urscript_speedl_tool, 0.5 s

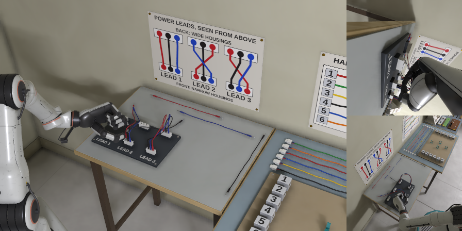R -248 1188 1318, 82 35 -45, 48 -1 88, 0, tips 24 54 155, 26 74 157, 9 64 89, -14 61 79, -31 59 72. Base. Camera 2030, -4 64 77, 100 6 0

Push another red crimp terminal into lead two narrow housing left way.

speedl(in_tool([-0.001, 0.000, -0.001, 0.00, 0.00, 0.00]), a=5)
rq_move(255)
set_thumb([0.001, 0.002, -0.001])
set_index([0.000, 0.000, 0.000])
set_middle([0.000, 0.000, 0.000])
set_ring([0.000, 0.000, 0.000])
set_little([0.000, 0.000, 0.000])
set_base([0.000, 0.000, 0.000])
